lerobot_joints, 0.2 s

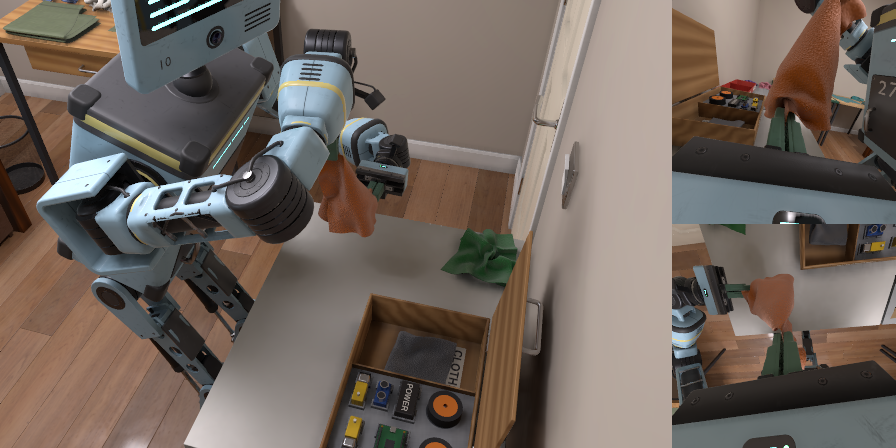R joints 137 10 -77 101 115 -100 88, 354 21 391, 1 1 -100, 14 -99 -1, 2. L joints 39 40 -26 110 132 -60 -77, 408 99 213, -5 -99 9, -100 5 0, 2. Torso joints 436. Base. Camera 642 -878 1096, -22 69 -69, 96 29 -2
{"right_j1.pos": 136.5, "right_j2.pos": 10.2, "right_j3.pos": -77.2, "right_j4.pos": 101.4, "right_j5.pos": 115.4, "right_j6.pos": -100.3, "right_j7.pos": 88.3, "right_grip.pos": 2, "left_j1.pos": 39.1, "left_j2.pos": 39.6, "left_j3.pos": -25.5, "left_j4.pos": 109.9, "left_j5.pos": 131.5, "left_j6.pos": -59.7, "left_j7.pos": -77.1, "left_grip.pos": 2, "t1.pos": 435.9, "forward.pos": 0.0, "left.pos": 0.0, "turn_left.pos": 0.0}

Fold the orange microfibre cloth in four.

{"right_j1.pos": 136.8, "right_j2.pos": 11.4, "right_j3.pos": -78.9, "right_j4.pos": 102.4, "right_j5.pos": 116.2, "right_j6.pos": -98.9, "right_j7.pos": 85.2, "right_grip.pos": 0, "left_j1.pos": 42.2, "left_j2.pos": 46.9, "left_j3.pos": -26.5, "left_j4.pos": 115.7, "left_j5.pos": 127.2, "left_j6.pos": -56.4, "left_j7.pos": -68.1, "left_grip.pos": 0, "t1.pos": 436.3, "forward.pos": 0.0, "left.pos": 0.1, "turn_left.pos": 0.0}
